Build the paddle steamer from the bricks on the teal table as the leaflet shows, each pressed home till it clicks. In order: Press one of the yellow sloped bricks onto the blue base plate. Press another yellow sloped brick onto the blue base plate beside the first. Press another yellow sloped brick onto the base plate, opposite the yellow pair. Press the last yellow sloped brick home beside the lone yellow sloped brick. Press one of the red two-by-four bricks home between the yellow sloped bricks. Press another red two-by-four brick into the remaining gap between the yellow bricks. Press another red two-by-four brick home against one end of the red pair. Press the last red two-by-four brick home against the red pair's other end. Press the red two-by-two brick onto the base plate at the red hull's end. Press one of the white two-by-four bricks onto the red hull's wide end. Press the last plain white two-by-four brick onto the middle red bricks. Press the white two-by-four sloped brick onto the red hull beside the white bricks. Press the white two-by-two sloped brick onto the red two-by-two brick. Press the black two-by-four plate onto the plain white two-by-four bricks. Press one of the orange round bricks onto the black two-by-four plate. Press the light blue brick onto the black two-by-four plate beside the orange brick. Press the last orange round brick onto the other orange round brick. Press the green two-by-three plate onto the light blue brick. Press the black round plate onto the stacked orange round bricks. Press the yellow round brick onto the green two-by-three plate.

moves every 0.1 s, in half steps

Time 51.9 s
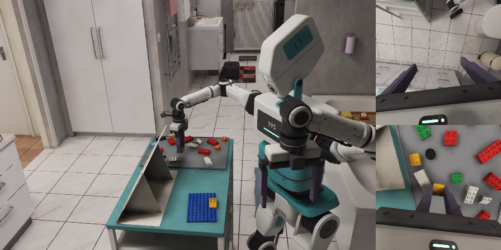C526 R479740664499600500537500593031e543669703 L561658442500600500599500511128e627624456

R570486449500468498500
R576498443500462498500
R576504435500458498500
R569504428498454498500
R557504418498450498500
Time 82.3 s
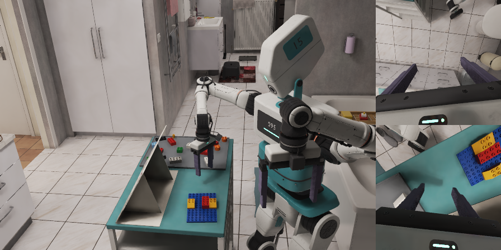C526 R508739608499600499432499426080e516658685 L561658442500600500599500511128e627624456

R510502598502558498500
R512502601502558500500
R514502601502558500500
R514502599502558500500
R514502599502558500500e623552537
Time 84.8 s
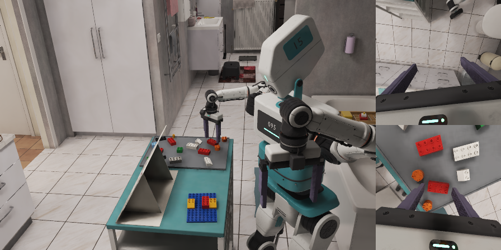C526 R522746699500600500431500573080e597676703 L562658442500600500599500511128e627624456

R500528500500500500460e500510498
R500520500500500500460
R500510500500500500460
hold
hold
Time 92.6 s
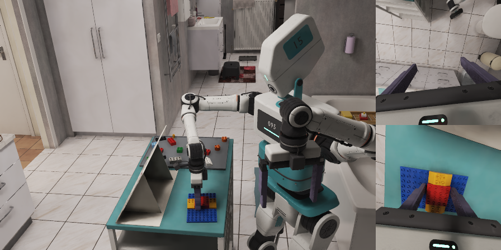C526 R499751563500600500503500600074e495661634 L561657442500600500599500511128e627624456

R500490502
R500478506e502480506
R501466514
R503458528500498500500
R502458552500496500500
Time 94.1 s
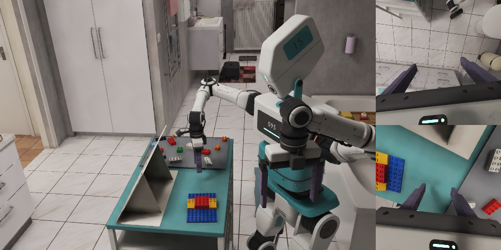C526 R500739616500600499489500599074e522662690 L562658442500600500599500511128e627624456

R484502601502490500500
R480502599502490500500
R476500599502490500500
R472500599502490500500e565524526
R468502599502488500500e553524520
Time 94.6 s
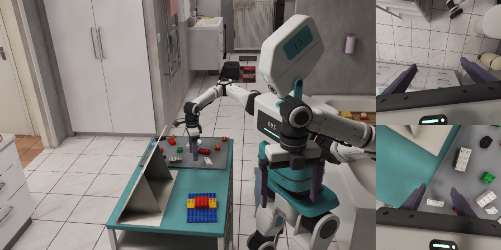C526 R495739644500600499479501598074e544668703 L562658442500600500599500511128e627624456

R463502595502488500500e540518513
R459502595502490500500
R455500592502490500500
R453502592502490500500
R449500590502492502500
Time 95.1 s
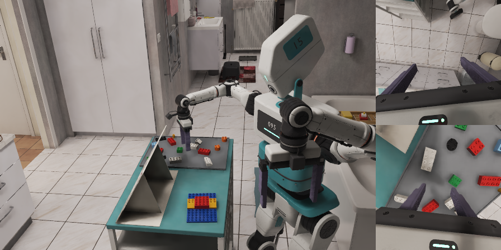C526 R483739672500600499469501595074e551671705 L562658442500600500599500511128e627624456

R447500588502492502500
R445502586502492500500e474496491
R443504584502492500500
R445504580502492502500
R453508572502494502500
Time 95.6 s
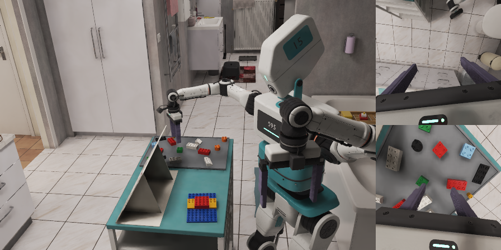C526 R469740696501600499462501592074e544668703 L561658442500600500599500511128e627624456

R462510559502496502500
R468512545502496502500
R479514527
R489512514
R494506506
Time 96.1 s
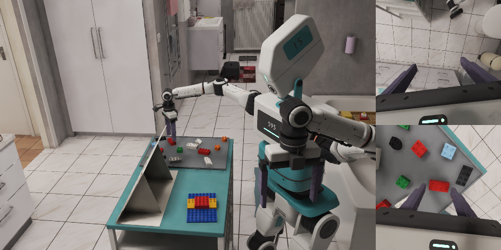C526 R463743707500600500459501591074e537666700 L561658442500600500599500511128e627624456

hold
hold
R500500500500500500506
hold
R500502498
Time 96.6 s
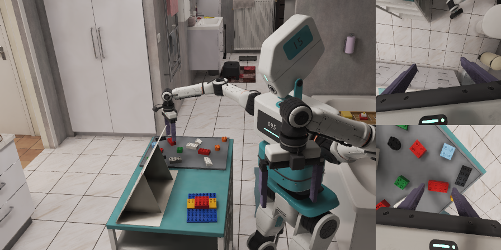C526 R462743707500600500459500591080e536666700 L561658442500600500599500511128e627624456

hold
R500502500
R500512500
R502524500
R500530500
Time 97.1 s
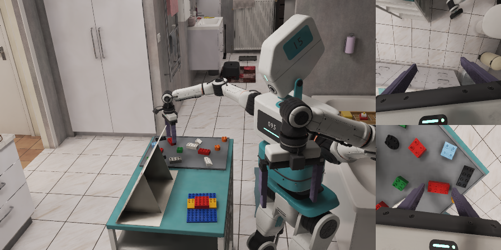C526 R463747707500600500459500591080e536666700 L561658442500600500599500511128e627624456

R500528500500500500460
R500520500500500500460
R500510500500500502460
hold
R500500500500500500500
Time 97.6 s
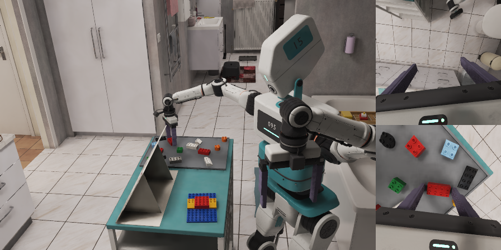C526 R463751707500600500459500591080e536666699 L561658442500600500599500511128e627624456

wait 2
R500500500500500500460
R500500500500500500490
R500500500500500500490
R500500500500500500490
hold
R500498500
R502490498
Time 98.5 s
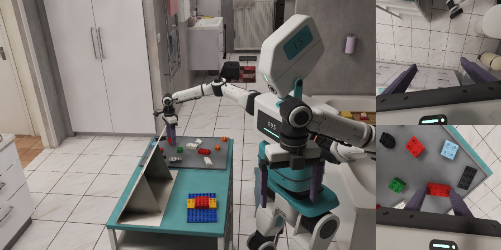C526 R462750707500600500459500591063e535666699 L561658442500600500599500511128e627624456

R504478494
R513470484500498500500
R523466471500494500500
R540470455500492498500
R552476440500488498500e547520518
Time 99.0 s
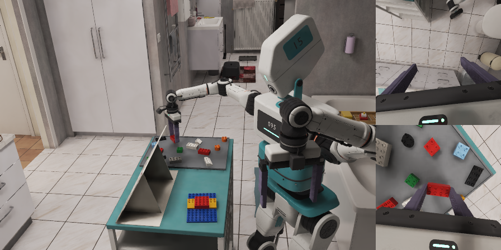C526 R468743701500600500456500590063e543667703 L561658442500600500599500511128e627624456

R559484428500486500500e551524518
R563490420498484498500e546518514
R561494416498482498500e536514509
R557498412498480498500
R551498408498480498500
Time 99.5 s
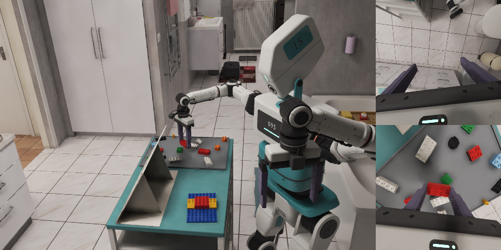C526 R485740676499600501441499581063e554672706 L562658442500600500599500511128e627624456

R545498406498480496500
R538500401498478498500
R532500399498476498500
R528498399498476498500
R526498399498476498500
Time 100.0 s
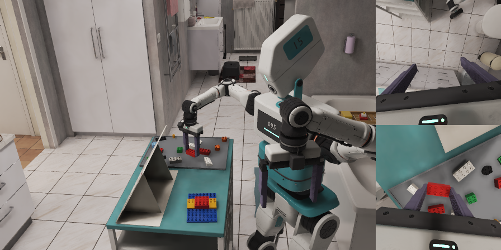C526 R494740649500600501425499566063e547669704 L561658442500600500599500511128e627624456

R522498397498476500500
R518498397498476500500
R516498399498476500500
R514500398498476498500e416470443 Le500500500
R512500396498476500500
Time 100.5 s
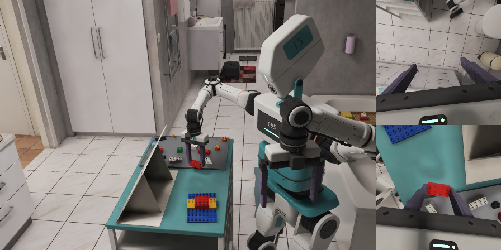C526 R498739621500600500412500547063e525662693 L561658442500600500599500511128e627624456

R508498396500478500500
R510500396498478500500
R508498396498478500500
R506498396498478500500
R506498396498478500500e450480402
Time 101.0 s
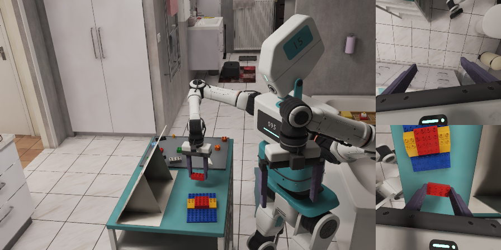C526 R500739593500600501404500528063e505656668 L561658442500600500599500511128e627624456

R506498398498480500500
R506498398498480500500
R506502396498482500500
R506502398498482500500
R505504408498484502500
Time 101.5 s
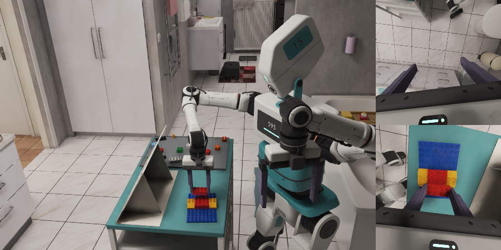C526 R501739565501600501401501510063e496654640 L561658442500600500599500511128e627624456

R505506422498488502500
R504508438498492500500
R502512454498494500500
R501512470
R501510482
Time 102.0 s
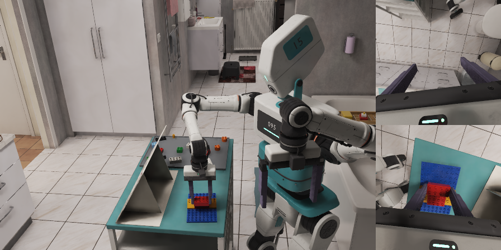C526 R502742551500600500400500504063e495657625 L561658442500600500599500511128e627624456

R500508492500498500500e503496486
R498508496e500498494
Re500498498
hold
hold
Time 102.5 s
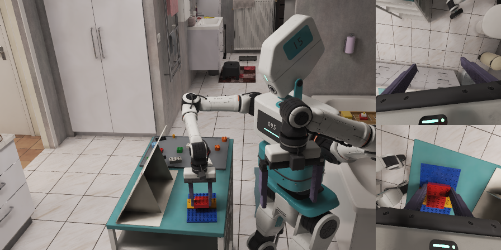C526 R502743550500600500400500503063e495656623 L562658442500600500599500511128e627624456

hold
R500506500
R500514500
R500520500
R500522500
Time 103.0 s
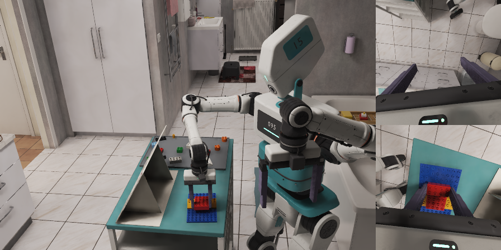C526 R502746550500600500400500503063e495658622 L561658442500600500599500511128e627624456

R500520500
R500516502
R500512502
R500508500
R500508500
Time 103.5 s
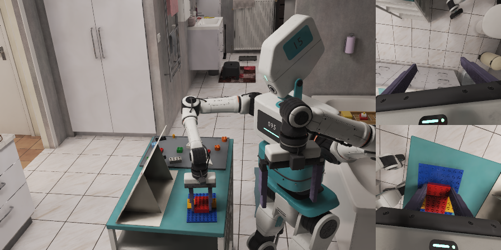C526 R502750550500600500400500503063e495660622 L561658442500600500599500511128e627624456

R500510500
R500514500
R500522500
R500530500500500500500
R500534500
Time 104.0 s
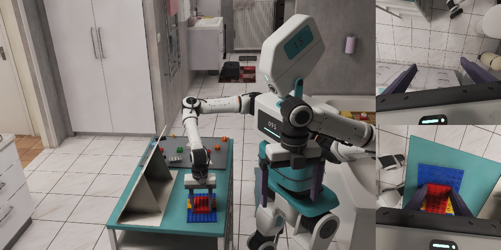C526 R502751550500600500400500504063e495661622 L562657442500600500599500511128e627624456

R500532500
hold
hold
R500518500
R500504500500500500511
R500502500
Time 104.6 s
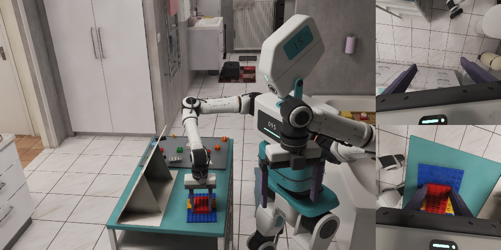C526 R502751550500600500400500503063e495661622 L562658442500600500599500511128e627624456

hold
hold
R500496500
R500488502
R500480508
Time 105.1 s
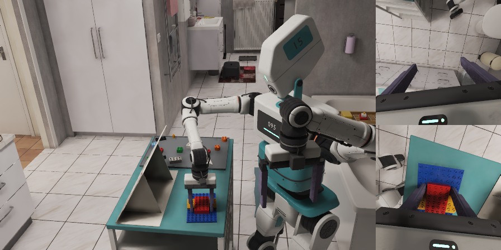C526 R502750551500600500400500503074e495660622 L561657442500600500599500511128e627624456

R499472522
R499466538500502500506
R498470560500504500500
R495478580500506500500
R495486594502508498500
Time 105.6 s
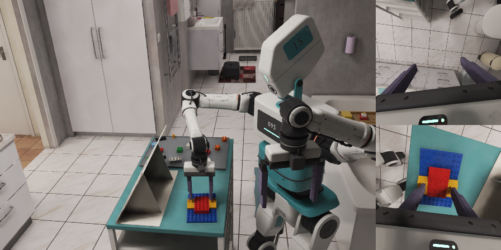C526 R502743564499600499400499506080e495656636 L562658442500600500599500511128e627624456

R494490602502508498500
R496494606502508500500
R496496606500510500500e534496607
R498498604500510498500
R500498604502510498500
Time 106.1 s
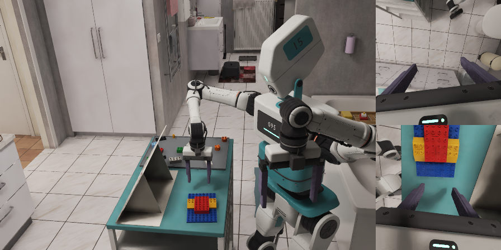C526 R501741592500600499401500515080e503656666 L562658442500600500599500511128e627624456

R500498606502510500500
R502498604502510500500
R506500604502510500500
R506498604502512500500
R508498604502512498500
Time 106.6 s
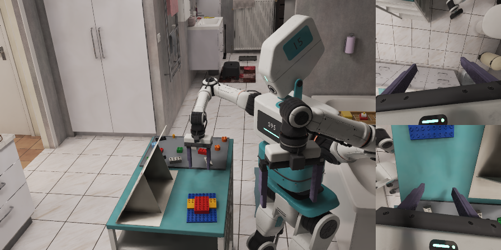C526 R502740621499600499403500525080e525662692 L561658442500600500599500511128e627624456

R510498604502510498500
R510500606502510500500
R512500605502510500500
R514500605502510500500e609538530
R514500603502508500500e603534520
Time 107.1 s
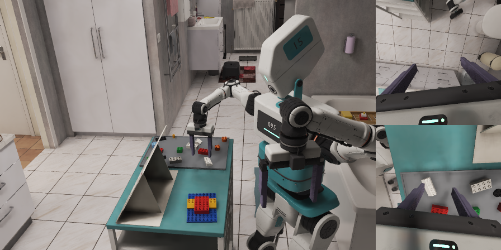C526 R505740650500600499406500534080e556672706 L561657442500600500599500511128e627624456

R514502597502506500500e590526509
R513506589502506498500e574518505
R509510570502506500500e556512500
R508512552e540504499
R505512532502502500500e520502499
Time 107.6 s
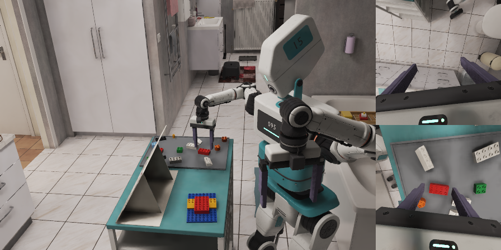C526 R509742670500600499408500538080e575677707 L561658442500600500599500511128e627624456

R501512516
R500508506
hold
hold
hold
R500514500
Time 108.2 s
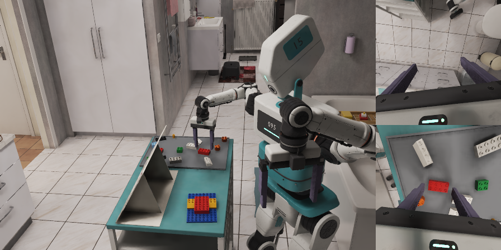C526 R509744673500600500408500539080e576677707 L562658442500600500599500511128e627624456

R500526498
R498530498
R498528500500502500460
R500520500500502500460
R500508500500500500460
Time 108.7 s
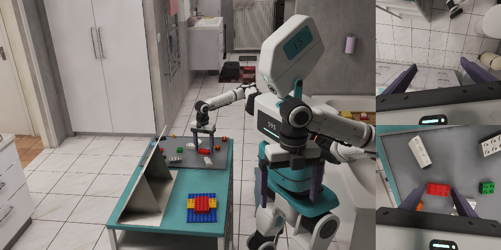C526 R509751673500600500408500540067e575677708 L561658442500600500599500511128e627624456

R500502500500500500460
R500502500500500500490
R500502500500500500490
R500502500500500500490
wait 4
R500492498e502510498
R502480494e502508498
R503468480500498500500
